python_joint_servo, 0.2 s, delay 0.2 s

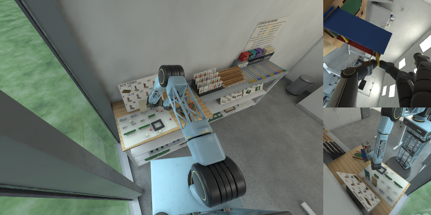R joints -10 77 12 83 110 -99 -35, 677 -52 204, -16 -98 -14, 33 -19 92, 1, tips 0 -12 176, 30 105 171, 0 12 178, -30 105 171. Torso joints 764. Camera 14 196 1087, 60 -6 -80, -10 -100 0
arm.servo_j([-0.175, 1.346, 0.203, 1.453, 1.915, -1.736, -0.618])
arm.gripper.move(0.001)
arm.move_thumb(0.000, -0.012, 0.176)
arm.move_index(0.030, 0.105, 0.171)
arm.move_middle(0.000, 0.012, 0.178)
arm.move_ring(-0.030, 0.105, 0.171)
torso.move(0.764)

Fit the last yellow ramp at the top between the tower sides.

arm.servo_j([-0.167, 1.357, 0.196, 1.433, 1.904, -1.730, -0.632])
arm.gripper.move(0.000)
arm.move_thumb(0.000, -0.009, 0.175)
arm.move_middle(0.000, 0.007, 0.175)
